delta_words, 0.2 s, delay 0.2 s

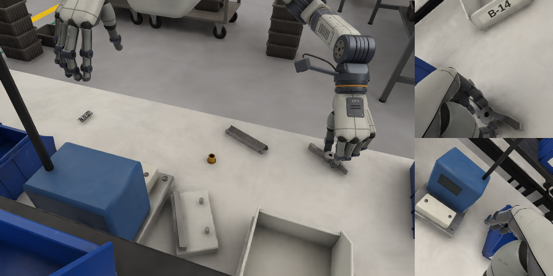R -194 277 504, 0 100 0, -32 0 -95, 96, tips 15 -12 123, 21 106 124, 4 106 125, -13 107 122, -28 104 102. L 278 469 442, -1 100 -1, 1 1 100, 15, tips 15 -27 124, 15 -69 126, 6 -43 74, -10 -40 66, -22 -39 60. Camera 483, 1 69 72, 100 -2 0

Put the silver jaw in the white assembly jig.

R right 0 L left 1 away 5 tipaway 0 close 5t500497499i500504499m500500500r500500500l500500500
